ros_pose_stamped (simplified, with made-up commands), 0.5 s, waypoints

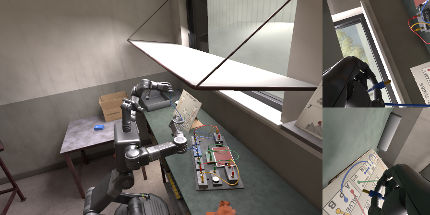R 561 287 108, 87 35 -35, -38 92 -4, 0, tips 18 35 106, 19 57 108, 7 43 63, -10 41 57, -22 41 52. L 466 207 457, 74 53 -42, -58 81 0, 1, tips 18 -34 106, 19 -56 107, 6 -45 62, -10 -43 56, -22 -42 51. Base. Camera 97 -1258 1025, 16 89 -42, 96 -24 -13
right_pose: {position: {x: 0.5612, y: 0.2869, z: 0.1076}, orientation: {x: -0.171, y: 0.802, z: 0.096, w: 0.564}}
right_gripper: {position: 0.0003}
right_thumb: {thumb_x: 0.0180, thumb_y: 0.0349, thumb_z: 0.1063}
right_index: {index_x: 0.0191, index_y: 0.0571, index_z: 0.1081}
right_middle: {middle_x: 0.0065, middle_y: 0.0434, middle_z: 0.0633}
right_ring: {ring_x: -0.0097, ring_y: 0.0411, ring_z: 0.0570}
right_little: {little_x: -0.0216, little_y: 0.0407, little_z: 0.0516}
left_pose: {position: {x: 0.4657, y: 0.2069, z: 0.4572}, orientation: {x: -0.258, y: 0.801, z: 0.167, w: 0.514}}
left_gripper: {position: 0.0011}
left_thumb: {thumb_x: 0.0184, thumb_y: -0.0344, thumb_z: 0.1058}
left_index: {index_x: 0.0188, index_y: -0.0560, index_z: 0.1073}
left_middle: {middle_x: 0.0063, middle_y: -0.0451, middle_z: 0.0624}
left_ring: {ring_x: -0.0102, ring_y: -0.0432, ring_z: 0.0561}
left_little: {little_x: -0.0219, little_y: -0.0420, little_z: 0.0511}
base: {forward: 0.0000, left: 0.0000, turn_left: 0.000}

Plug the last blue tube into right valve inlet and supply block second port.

right_pose: {position: {x: 0.5560, y: 0.2862, z: 0.1114}, orientation: {x: -0.171, y: 0.801, z: 0.096, w: 0.565}}
right_thumb: {thumb_x: 0.0188, thumb_y: 0.0446, thumb_z: 0.1011}
right_index: {index_x: 0.0205, index_y: 0.0468, index_z: 0.1019}
right_middle: {middle_x: 0.0066, middle_y: 0.0454, middle_z: 0.0625}
right_ring: {ring_x: -0.0103, ring_y: 0.0437, ring_z: 0.0553}
right_little: {little_x: -0.0215, little_y: 0.0416, little_z: 0.0507}
left_pose: {position: {x: 0.4587, y: 0.2062, z: 0.4601}, orientation: {x: -0.258, y: 0.800, z: 0.166, w: 0.516}}
left_gripper: {position: 0.0005}
left_thumb: {thumb_x: 0.0195, thumb_y: -0.0435, thumb_z: 0.1010}
left_index: {index_x: 0.0206, index_y: -0.0470, index_z: 0.1017}
left_middle: {middle_x: 0.0063, middle_y: -0.0451, middle_z: 0.0623}
left_ring: {ring_x: -0.0105, ring_y: -0.0427, ring_z: 0.0557}
left_little: {little_x: -0.0215, little_y: -0.0419, little_z: 0.0512}
base: {forward: -0.0819, left: 0.0176, turn_left: -0.210}
